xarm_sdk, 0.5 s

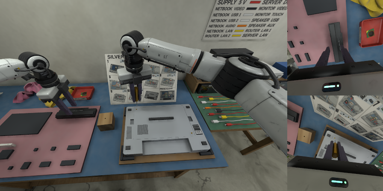R 508 35 959, 0 0 -100, 35 -94 0, 17. L 490 377 902, 0 0 -100, 100 5 0, 46. Base. Head 0 45. Camera 151 0 1335, 71 0 -71, 0 -100 0
right.set_servo_cartesian([507.9, 35.1, 958.8, -179.9, -0.1, 20.3])
right.set_gripper_position(113)
left.set_servo_cartesian([490.1, 376.8, 901.8, 179.9, 0.0, 93.1])
left.set_gripper_position(308)
base.move(0.0, 0.0, 0.0)
head.move(-0.1, 45.0)

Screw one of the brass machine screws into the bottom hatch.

right.set_servo_cartesian([509.6, 39.8, 948.9, -180.3, -0.3, 49.3])
right.set_gripper_position(0)
left.set_servo_cartesian([490.0, 376.6, 902.0, 180.0, 0.0, 93.1])
